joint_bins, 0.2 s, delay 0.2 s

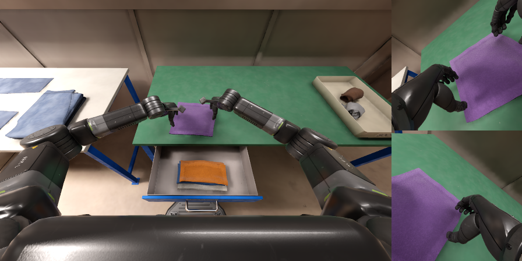R joints 56 27 -66 86 31 -65 57, 578 -97 864, 2 10 -100, 100 3 3, 64, tips 15 8 124, 21 86 125, 4 86 125, -13 87 121, -28 88 109. L joints 61 38 -77 99 35 -62 63, 530 116 868, 2 -9 -100, -99 10 -3, 64, tips 15 -7 125, 21 -86 125, 4 -86 126, -13 -87 122, -27 -87 110. Torso joints 334. Base. Head 0 54. Camera 73 0 1415, 57 0 -82, 0 -100 0

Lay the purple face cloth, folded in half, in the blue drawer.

127 128 128 131 125 125 132 169 128 128 128 128 128 128 128 128 128 128 128 128 128 128 128 130 125 128 117 137 138 114 171 128 128 128 128 128 128 128 128 128 128 128 128 128 128 128 128 128 128 128 128 128
